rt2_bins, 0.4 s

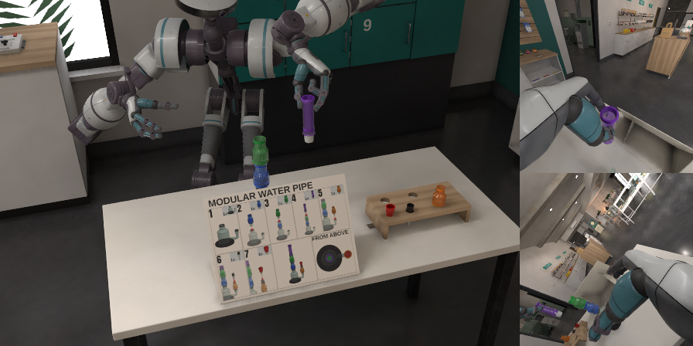R 674 -65 1070, 14 98 -11, 98 -16 -13, 119, tips 21 -14 152, 30 130 154, 6 130 155. L 760 418 1182, 50 -13 -86, -26 -97 -1, 14, tips 21 -34 153, 23 -82 154, 9 -55 79. Base. Camera 2367 525 1979, -83 -14 -54, -14 99 -4

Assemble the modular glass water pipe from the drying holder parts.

0 128 128 128 128 128 128 0 128 128 128 128 128 128 128 128 128 142 57 149 126 128 94 254 128 128 128 128 128 128 128 128 128 128 128 128
